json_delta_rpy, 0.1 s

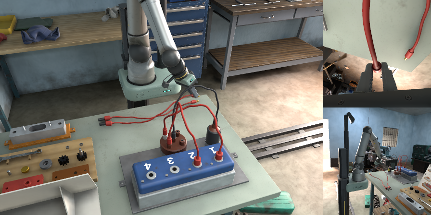R 355 178 118, 10 49 -87, -93 -27 -25, 15. Base. Camera 1272 -255 819, -76 23 -61, 29 96 -1

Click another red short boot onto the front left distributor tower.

{"arm": {"position": {"x": 8.4, "y": -10.8, "z": 10.7}, "rotation": {"roll": -4.9, "pitch": -3.3, "yaw": 3.3}, "grip": 0.00}}
